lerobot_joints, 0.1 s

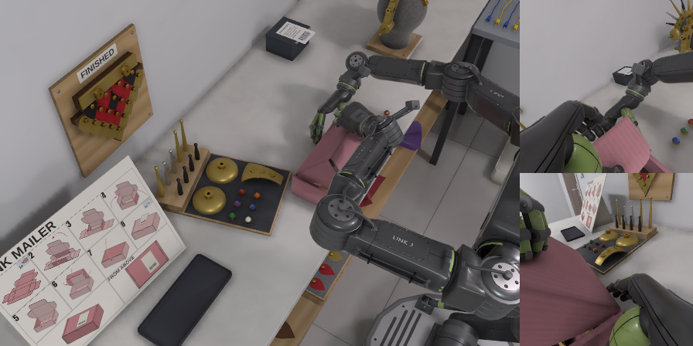R joints 75 36 -84 43 141 -77 -34, 557 -193 54, -52 51 -69, 71 70 -1, 96, tips 15 -10 123, 21 105 125, 4 104 125, -12 104 122, -28 103 103. L joints 98 13 -94 103 47 -56 92, 483 -148 179, 10 -40 -91, -91 33 -25, 50, tips 15 -13 124, 21 -78 125, 4 -77 125, -13 -78 122, -27 -80 109. Torso joints 325. Base. Camera 146 877 1262, 34 -54 -77, -85 -53 0
{"right_j1.pos": 75.5, "right_j2.pos": 35.7, "right_j3.pos": -84.4, "right_j4.pos": 43.0, "right_j5.pos": 141.2, "right_j6.pos": -77.1, "right_j7.pos": -33.5, "right_grip.pos": 100, "right_thumb_x.pos": 15.3, "right_thumb_y.pos": -10.3, "right_thumb_z.pos": 123.3, "right_index_x.pos": 21.1, "right_index_y.pos": 104.7, "right_index_z.pos": 124.6, "right_middle_x.pos": 3.7, "right_middle_y.pos": 104.5, "right_middle_z.pos": 125.1, "right_ring_x.pos": -12.3, "right_ring_y.pos": 104.5, "right_ring_z.pos": 121.9, "right_little_x.pos": -27.8, "right_little_y.pos": 102.5, "right_little_z.pos": 103.3, "left_j1.pos": 97.8, "left_j2.pos": 13.0, "left_j3.pos": -94.0, "left_j4.pos": 103.4, "left_j5.pos": 47.2, "left_j6.pos": -56.0, "left_j7.pos": 92.2, "left_grip.pos": 52, "left_thumb_x.pos": 15.2, "left_thumb_y.pos": -13.2, "left_thumb_z.pos": 124.4, "left_index_x.pos": 21.0, "left_index_y.pos": -78.1, "left_index_z.pos": 125.3, "left_middle_x.pos": 4.0, "left_middle_y.pos": -77.4, "left_middle_z.pos": 125.1, "left_ring_x.pos": -12.6, "left_ring_y.pos": -77.8, "left_ring_z.pos": 121.8, "left_little_x.pos": -27.0, "left_little_y.pos": -80.1, "left_little_z.pos": 109.3, "t1.pos": 325.2, "forward.pos": 0.0, "left.pos": 0.0, "turn_left.pos": 0.0}

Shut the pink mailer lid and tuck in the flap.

{"right_j1.pos": 75.5, "right_j2.pos": 35.6, "right_j3.pos": -84.4, "right_j4.pos": 42.9, "right_j5.pos": 141.2, "right_j6.pos": -77.2, "right_j7.pos": -33.6, "right_grip.pos": 100, "right_thumb_x.pos": 15.4, "right_thumb_y.pos": -10.4, "right_thumb_z.pos": 123.3, "right_index_x.pos": 21.2, "right_index_y.pos": 104.5, "right_index_z.pos": 124.7, "right_middle_x.pos": 3.7, "right_middle_y.pos": 104.7, "right_middle_z.pos": 125.1, "right_ring_x.pos": -12.3, "right_ring_y.pos": 104.0, "right_ring_z.pos": 121.8, "right_little_x.pos": -27.6, "right_little_y.pos": 103.6, "right_little_z.pos": 103.0, "left_j1.pos": 94.3, "left_j2.pos": 14.2, "left_j3.pos": -96.0, "left_j4.pos": 107.6, "left_j5.pos": 33.8, "left_j6.pos": -55.1, "left_j7.pos": 95.9, "left_grip.pos": 55, "left_thumb_x.pos": 13.2, "left_thumb_y.pos": -11.7, "left_thumb_z.pos": 124.4, "left_index_x.pos": 21.0, "left_index_y.pos": -80.0, "left_index_z.pos": 125.3, "left_middle_x.pos": 4.0, "left_middle_y.pos": -79.3, "left_middle_z.pos": 125.1, "left_ring_x.pos": -12.6, "left_ring_y.pos": -79.8, "left_ring_z.pos": 121.7, "left_little_x.pos": -27.0, "left_little_y.pos": -82.1, "left_little_z.pos": 109.3, "t1.pos": 325.0, "forward.pos": 0.0, "left.pos": 0.0, "turn_left.pos": 0.0}
